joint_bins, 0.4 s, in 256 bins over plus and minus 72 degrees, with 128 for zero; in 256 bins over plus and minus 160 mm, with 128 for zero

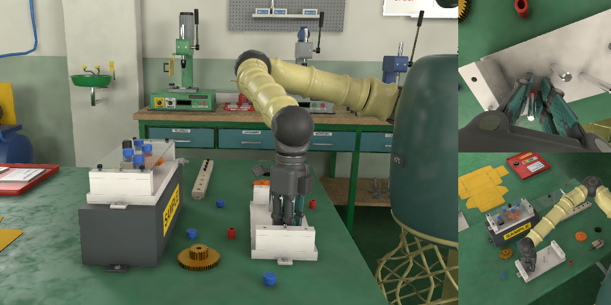R joints 104 7 79 107 101 78 -40, 557 218 889, 0 0 -100, -68 -73 0, 17. Torso joints 551. Base. Camera 761 1029 1271, -9 -97 -25, -100 8 2

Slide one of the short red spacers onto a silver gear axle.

128 128 128 128 128 128 128 73 128 128 128 128
